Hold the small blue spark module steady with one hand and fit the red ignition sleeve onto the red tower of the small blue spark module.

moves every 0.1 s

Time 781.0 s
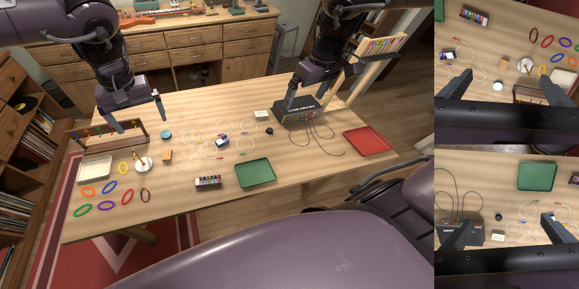C554 R566590353501600501407502463110e590502284 L447589331501600501407501463110e403511263

R500500497 L499501497
R496502498 L497503498
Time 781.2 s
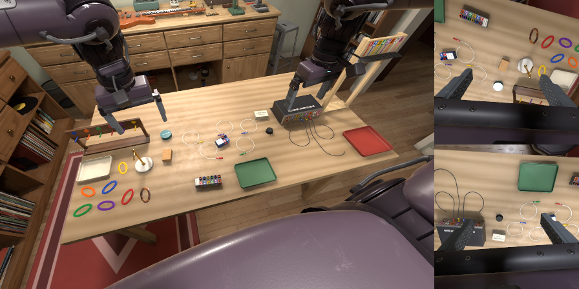C554 R566590353501600501407501463110e591503283 L447589332500600500407500463110e403511263

R496509499500500500500e502514506 L497509498e527507515
R497517499e502523505 L498517498e527516515
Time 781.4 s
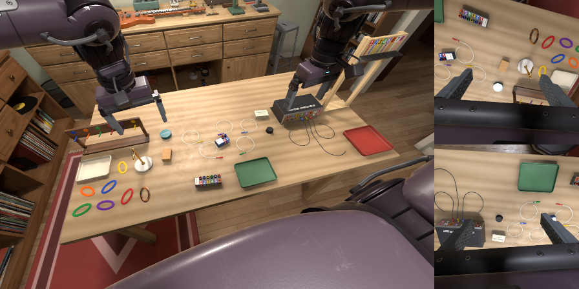C554 R565591354501600501407501463110e591501284 L447589332500600500407500463110e403510263

R497523499e503528505 L498523498e526521515
R498526499e505530506 L498527498e524523516
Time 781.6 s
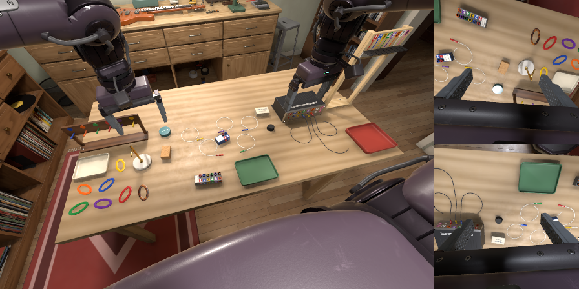C554 R566591354501600501407501463110e591502284 L447590332500600500407500463110e403510263

R498526498e505529506 L498526498e524522516
R497521498e503527505 L498522498e525520515
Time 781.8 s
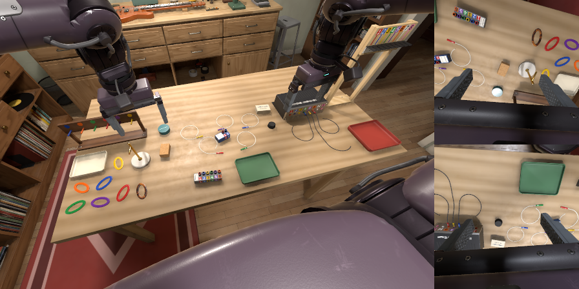C554 R566592353501600500407501463110e591502284 L447591332500600500407500463110e403511263

R497519498e503526504 L498520498e526519514
R497519498e503526504 L498520498e526519514
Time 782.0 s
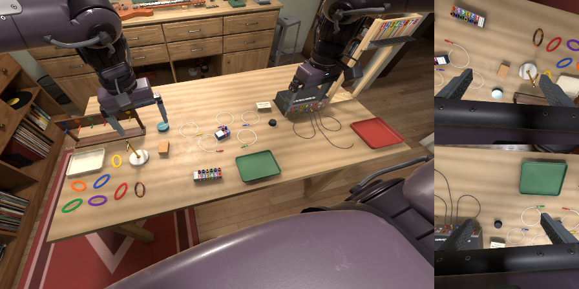C554 R566592353501600501407501463110e591502284 L447591332500600500407501463110e403510264

R497519499e503526505 L498520498e525519514
R498519499e502525505 L498519498e525518514
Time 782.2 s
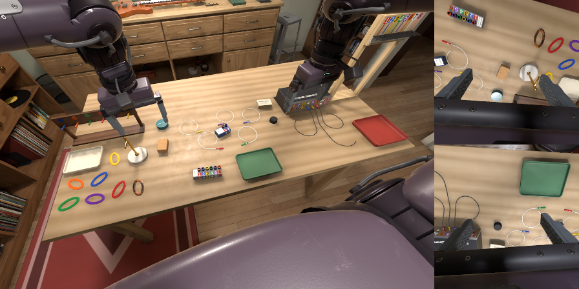C554 R566592354501600501407501463110e591502284 L447590332500600500407501463110e403510264

R498515499e502523503 L498516498e526516513
R497507498e502517503 Le526509512
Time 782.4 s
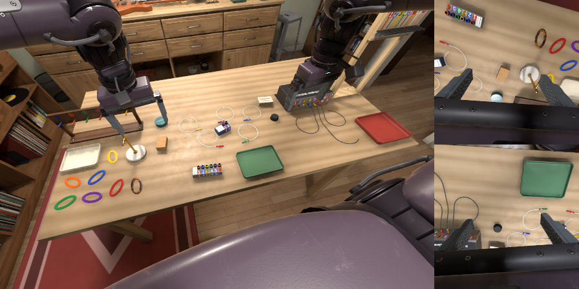C554 R566591354501600501407501463110e591502284 L448589332500600500407500463110e404510264

R497501498
hold
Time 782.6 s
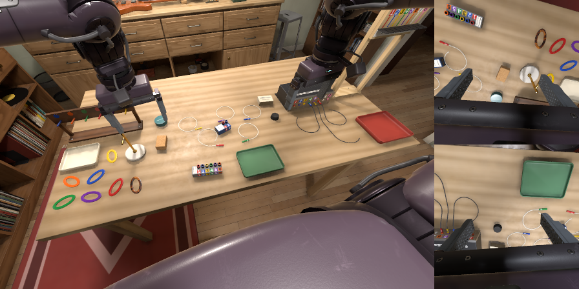C554 R566590354501600501407501463110e591503284 L448588332500600500407500463110e404511263

L498502498
hold
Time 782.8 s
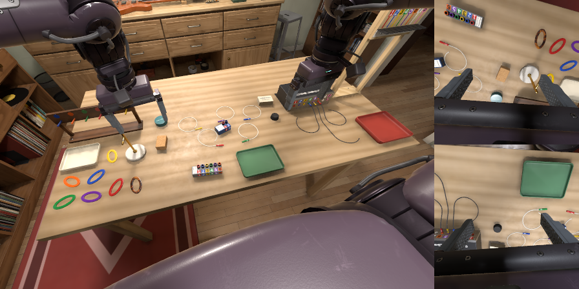C554 R566590354501600501407501463110e591503284 L448589332500600500407500463110e404511264

R497501499500500500460 L498502498500500500460
R498501499500501503460 L498502500501503499460e525497512
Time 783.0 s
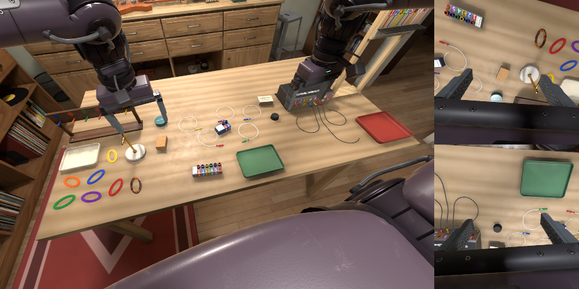C554 R566590354501600501407501463110e591503284 L448589332501600500407501464110e404511264

R500501500501502507460 L499503502501508497460e524497512
R502501501502504512500 L502505506501515494500
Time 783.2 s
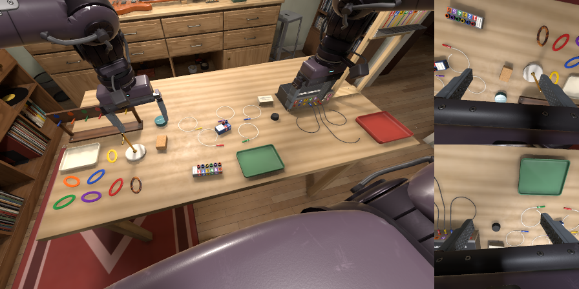C554 R567590354494600502406495465105e594505282 L448590333504600501404504472109e404510263

R503502502502505516500 L506508510502522492500
R502504503503504520460 L512513513504526490460
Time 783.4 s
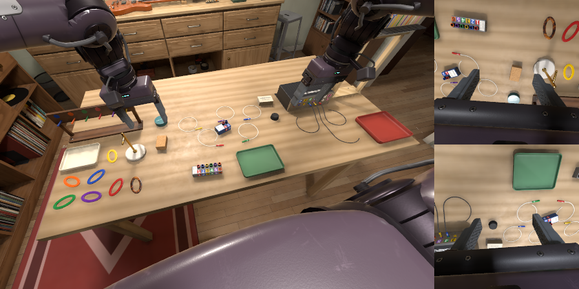C554 R568591355481598504407483468076e600510280 L450591336511599502401511490080e403512264

R500505504504502522500 L518517515505528489460
R496505504504499522500 L524521516507529489460e525513523
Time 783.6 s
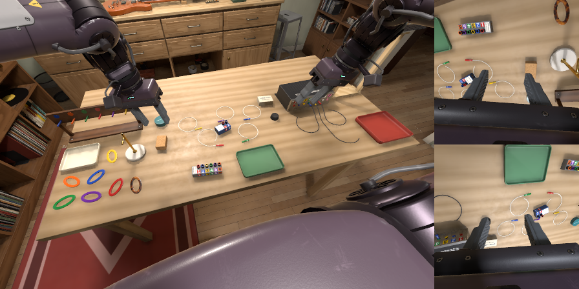C554 R568592356464593507411468468058e607519276 L455595340520598502403519512052e403515266

R492506503505496521500 L529525516508530489463
R487507504506493521500 L533528515510530489500
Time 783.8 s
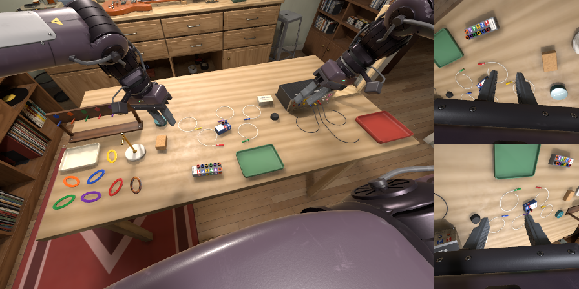C554 R566593358450586509418456463058e611526274 L462601344528596502410526535023e404518269

R482508505507490520500 L536530515511529489500
R478510505509488519500 L538532514512528490500
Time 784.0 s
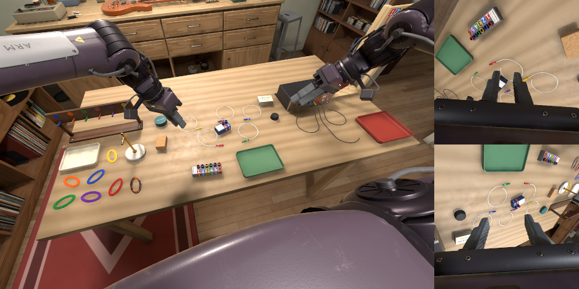C554 R562594360437577509429447454058e613532273 L470607348537593503422529556022e406523272

R474512506510487519500 L538533512513527490500
R475511504509488515500 L531527508512522491500
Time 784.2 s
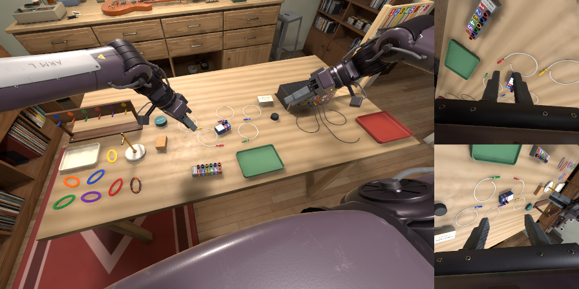C554 R557597362426566508442442443058e613536275 L479614350544590503437528573022e408528276

R479510501507489509500e496517521 L521520504509516493500
R480508498506490506500e493522523 L516516502508512495500
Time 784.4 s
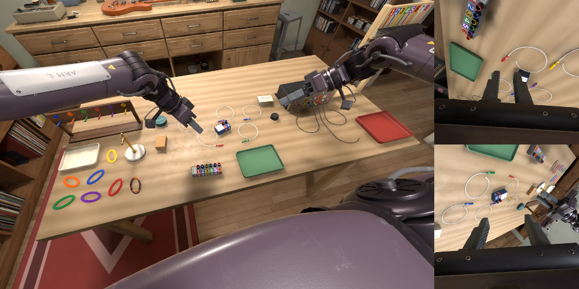C554 R553599363422562505450442436058e613539278 L483618351548587504447526581022e410532278

R481508498505491506500e493543527 L515516502507511495500
R480510499506490507500e487564534 L515517501508512495500
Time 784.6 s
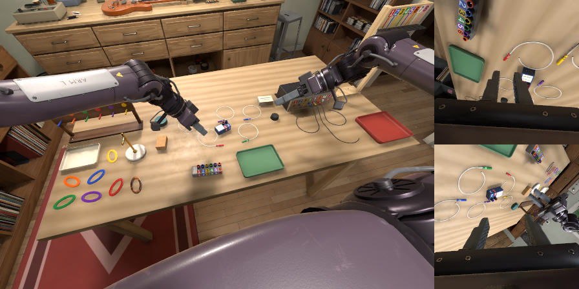C554 R549600366418557502458443430058e612547283 L487622353552585504455523586022e411535279

R476513499508488507500e478564534 L515518501509513495500
R471515497509486506500e475542534 L515518501509514494500
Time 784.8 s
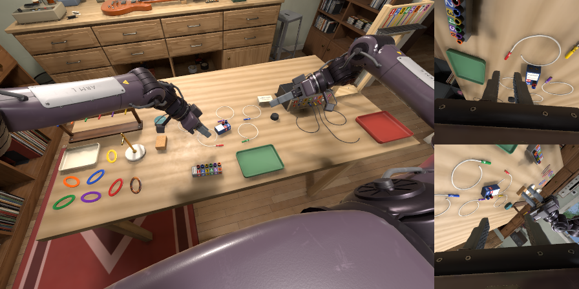C554 R544603367415552497468445423058e608560289 L490625353556583504466519592022e412538280

R468513498509486505500e475518534 L514518499510514494500
R469512501510485503500e472502536 L512517498510512495500
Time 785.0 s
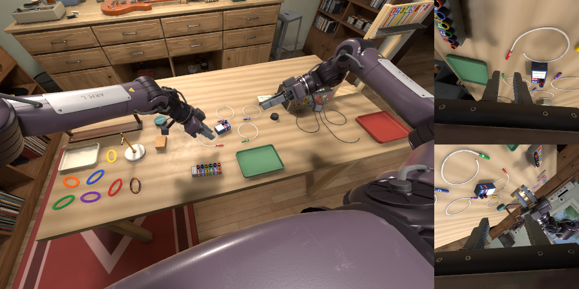C554 R538606368414549491480449416058e604564295 L494629353560580504476513596022e414541281

R470513501511485501500e471496538 L510517497509511495500
R471514502511485501500e467493537 L509517497508510495500
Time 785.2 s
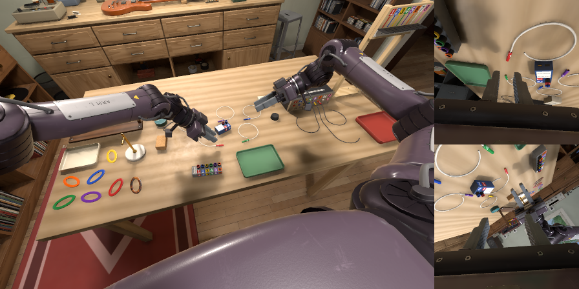C554 R532609370415550485491457410058e599563301 L497633353563577504485507599022e415545282

R470517500511483500500e462488540 L508516497507509496500
R470519501512481498500e453482541 L505514497506507498500
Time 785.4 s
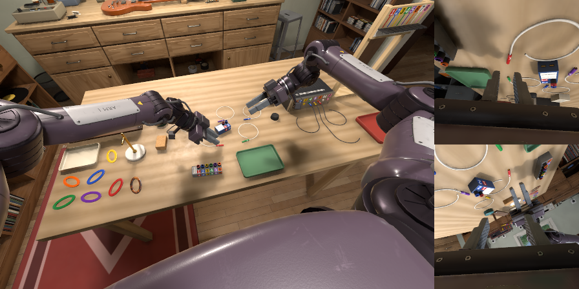C554 R526612371417551478503464407058e593561308 L499636353566575503492503600022e416547282

R469519500514480496500e448482539 L503511498504504498500
R472519501515480494500e445478534 L500507498502502499500
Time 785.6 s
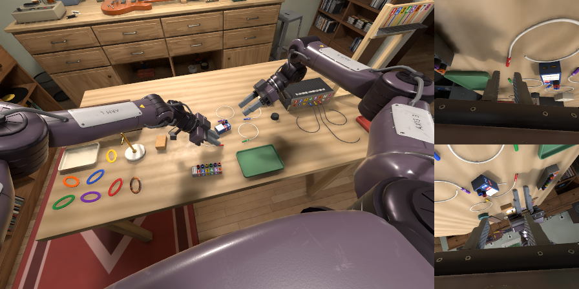C554 R520616373423557472516475405058e584557315 L500638353567574504494500600022e416549282

R475522501516479492500e445475528 L499503497
R482520503517480490500e453476519
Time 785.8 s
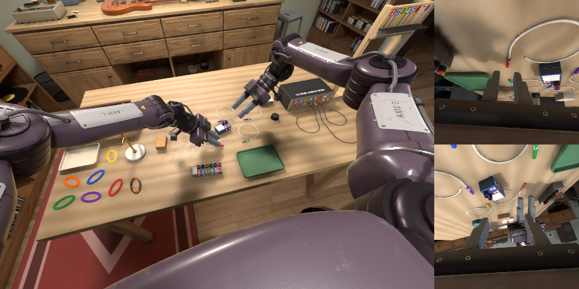C554 R516621376432565468530485406058e574552321 L500638353567574504495500600022e417550283

R486520502516481489500e458483515
R490521502515482488500e461490512
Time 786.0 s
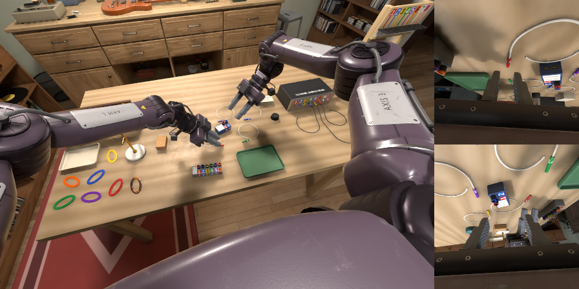C554 R514625378442575467543493410058e566547324 L500638353567574504495500600022e417550283

R492522502513485489500e466499508
R494520499510489492500e477506505
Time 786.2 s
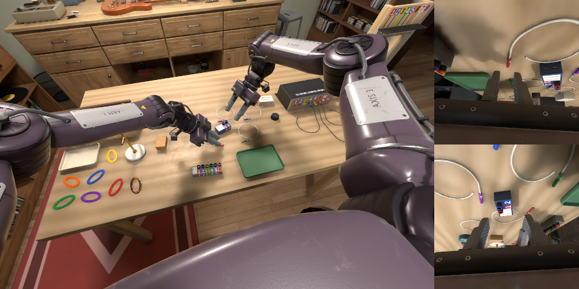C554 R513629380452582469552498415058e560545326 L500638353567574504494500600022e417550283

R495516497506494495500
hold
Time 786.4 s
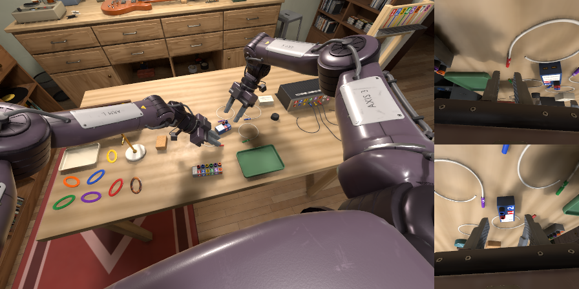C554 R512631380455584470555500417058e558546326 L500638353567575504494500600022e417550283

R499505494500500499500
R499503494500500500500
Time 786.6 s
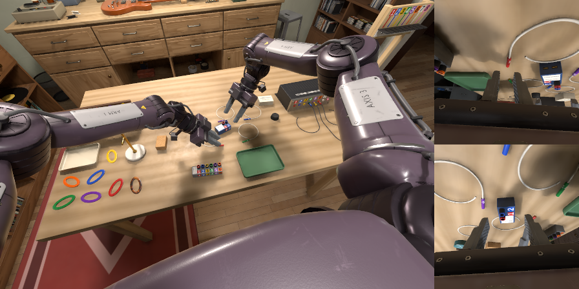C554 R512632380456585470555499417058e557546326 L500638353567575504494500600022e417550283

hold
R499502494500500500497
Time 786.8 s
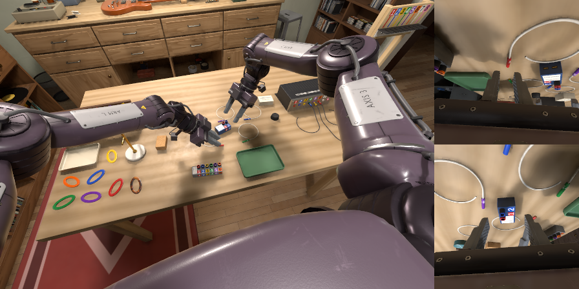C554 R512632380456585470556500417058e557546326 L500638353567575504494500600022e417550283

R498507493500501500500 L497504498
R497513493500502500500 L497508498
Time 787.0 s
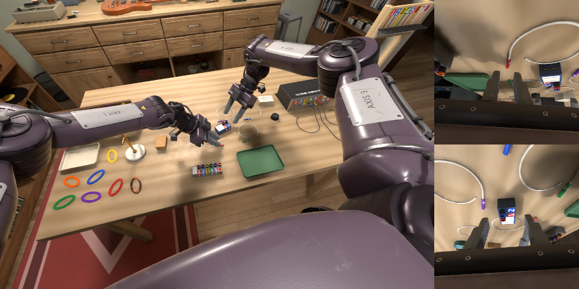C554 R512633380455585471555500416058e558547326 L500639353567575504494500600022e417550283

R495520492500502499500 L498512498
R493523491500502500500 L498515499
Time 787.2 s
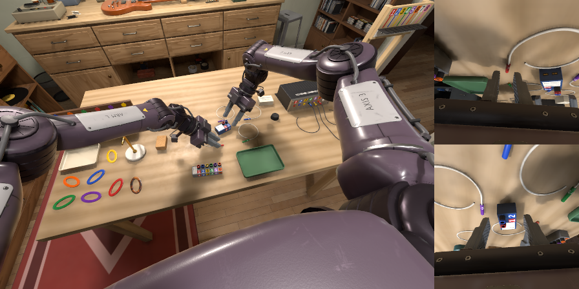C554 R510638379455585472554500416055e558549326 L500641353567575504494500600022e418552283

R493521491 L497513499500500499500
R495515493 L498509497
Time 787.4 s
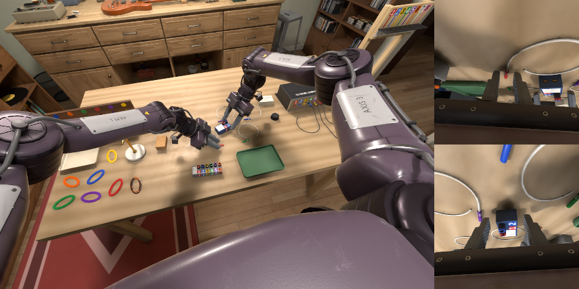C554 R509642378455585472553500415055e558552326 L500644353567574504494500600022e419554283

R496507494
R498503494 L498502497
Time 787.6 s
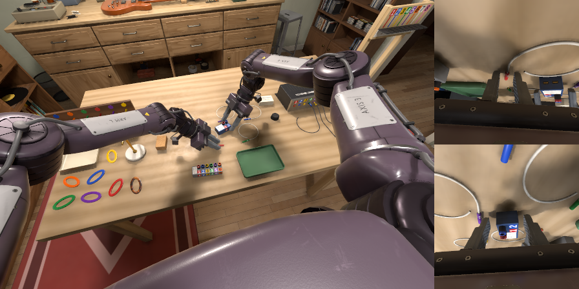C554 R509643378455585472553500415055e558553326 L500644353567574504494500600022e419555283

hold
hold
hold
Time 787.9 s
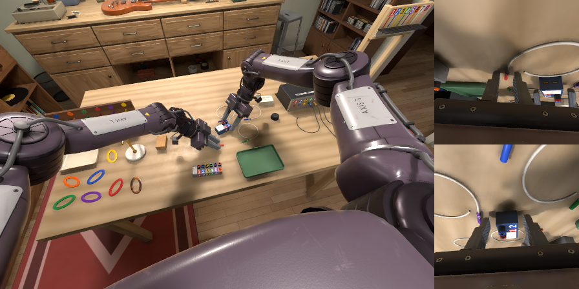C554 R509643378455585472553500415055e558553326 L500644353567574504494500600022e419555283

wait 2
R499501494
hold
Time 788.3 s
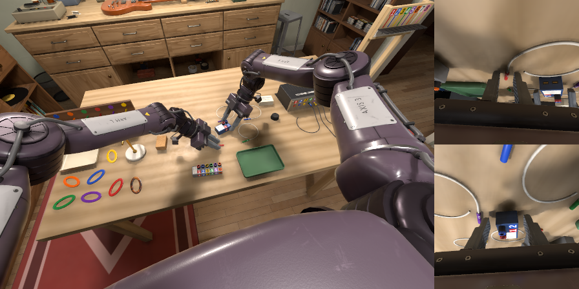C554 R509643378455585472553500415055e558553326 L500644353567574504494500600022e419555283

hold
hold
R500502495500500499460 L498502497500500500478
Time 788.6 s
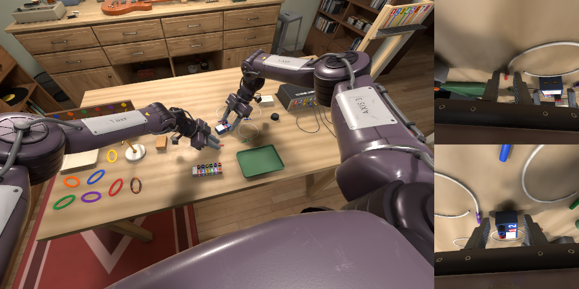C554 R509643378455585472553500415055e559553326 L500644353567574504494500600022e419555283

R500502495500500499460
R499501495499500500460
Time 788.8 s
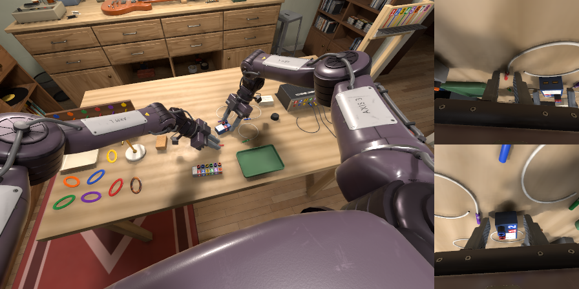C554 R509643378455585472553500415054e559553326 L500644353567574504494500600022e419555283

hold
R499501495500501500460
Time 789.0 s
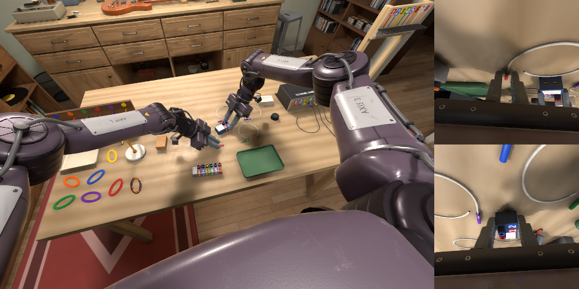C554 R509643378455585472553500415034e558553326 L500644353568574504494500600007e419555283

R499501495500501500490
R500501495500500500490
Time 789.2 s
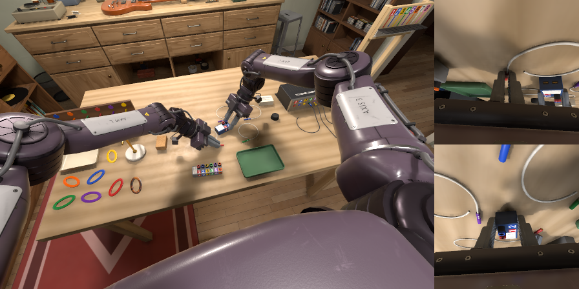C554 R509643378455585472553500415034e559553326 L500644353567574504494500600005e419555283

R499501495500500500490
R499502495 L498500497
L499495498500501501500
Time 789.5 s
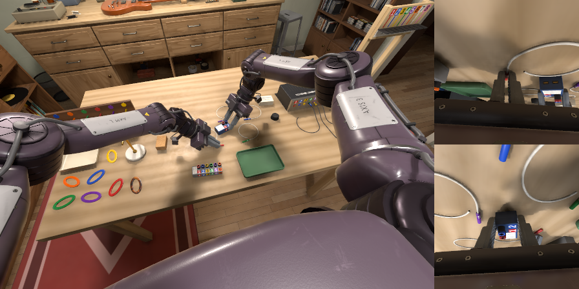C554 R509643378455585472553500415034e559553326 L500644353567574504494500600005e419555283

R500503495 L499486499502502501500
L499475500505504501500
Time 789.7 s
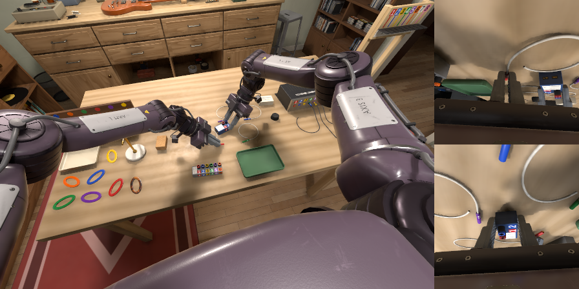C554 R509643378455585472553500415034e559553326 L500641353567574504496499600005e418553283

L498468502511507502500e517476504
L499466505518513505500e522473504
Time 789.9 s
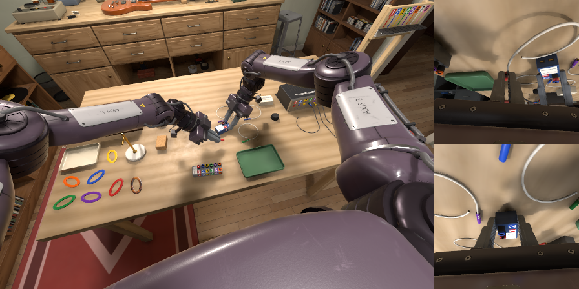C554 R509643378455585472553500415034e559553326 L500635354566575506501491600005e417547283

L500468507523518507500e523477503
L501472508526521508500e524482503
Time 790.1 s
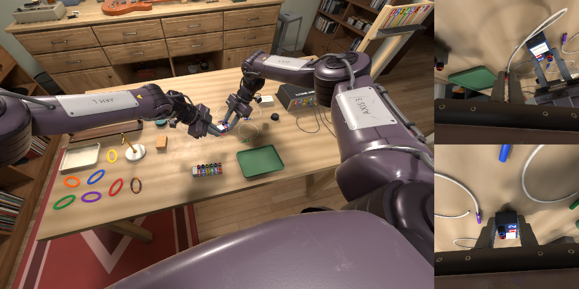C554 R509643378455585472553500415034e559553326 L500627356563577511515475596005e418539282

L500475510528522508500e524484503
L500479510529523509500e524490504
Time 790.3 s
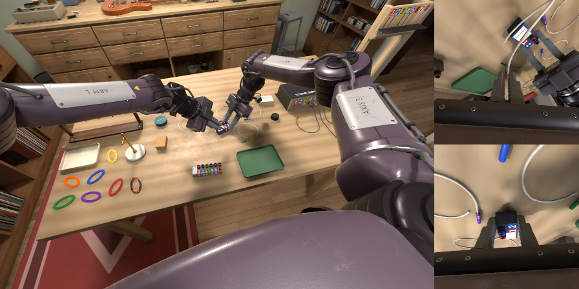C554 R509643378455585472553500415034e559553326 L501621359561577516532457584005e418534281

L500483512529523511500e525495505
L500486513528523512500e527498506
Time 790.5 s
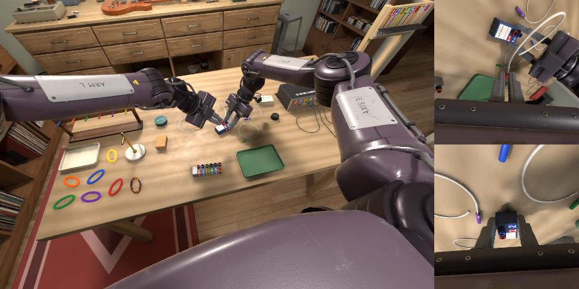C554 R509643378455585472553500415034e559553326 L501617362558578523550443566005e419531280

L501489513527523512500e528500507
L501492513527523513500e527505508
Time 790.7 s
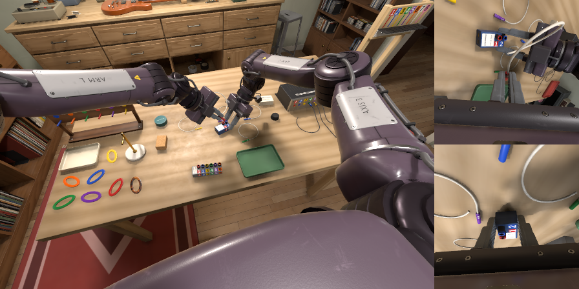C554 R509643378455585472553500415034e559553326 L502614365556578529565437543005e420529280

L500495513528523514500e526507508
L500500512527522515500e526511509
